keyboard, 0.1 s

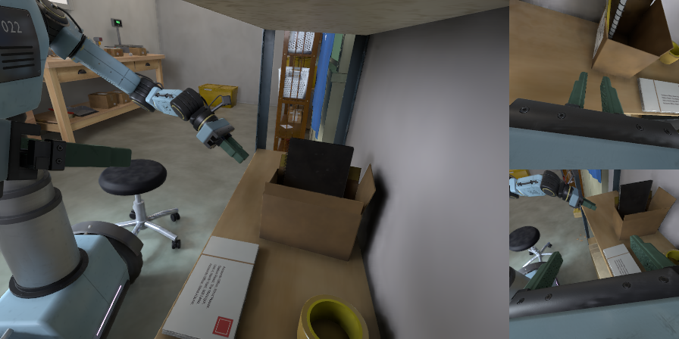R -197 129 282, 40 39 83, 91 -12 -39, 110. L -19 284 650, 76 57 -32, -32 -10 -94, 23. Camera 1041, 3 44 90, 100 -6 0

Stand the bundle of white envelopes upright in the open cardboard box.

L> a8 f9 w4
